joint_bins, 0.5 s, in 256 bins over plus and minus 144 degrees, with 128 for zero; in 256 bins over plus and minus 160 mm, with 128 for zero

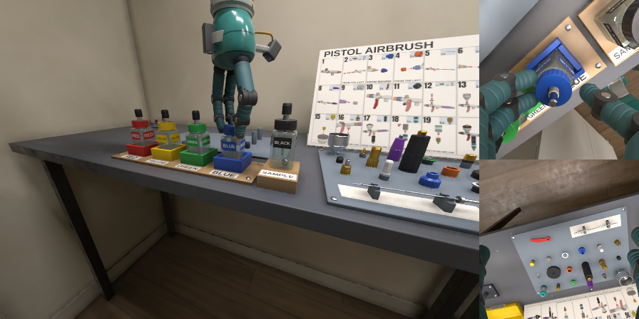R joints 147 71 -74 120 129 -98 -5, 352 -119 259, 0 0 -100, 0 100 0, 126, tips 0 -75 146, 12 74 147, -12 74 147. L joints 134 86 -97 133 -75 78 -51, 388 216 82, -1 1 -100, -53 -85 0, 38, tips 0 28 145, 12 -27 146, -12 -27 147. Torso joints 360. Base. Head 34 20. Camera 169 52 121, 77 53 -35, 56 -83 0

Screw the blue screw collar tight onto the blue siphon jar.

128 128 128 128 128 128 128 255 128 128 128 128 128 128 128 128 128 130 128 125 128 128 127 173 77 128 128 128 128 128 128 128 128 128 128 128 128 128 128 128
